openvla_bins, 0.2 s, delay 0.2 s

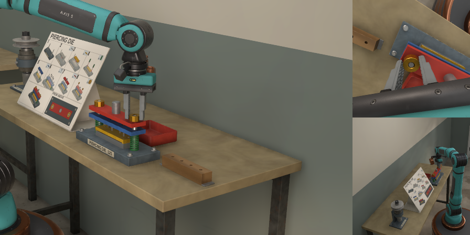R -118 -7 1667, -3 96 28, -98 -8 18, 31. Base. Camera 590, 3 -96 -28

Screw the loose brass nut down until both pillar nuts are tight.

128 128 129 125 211 152 0 128 128 128
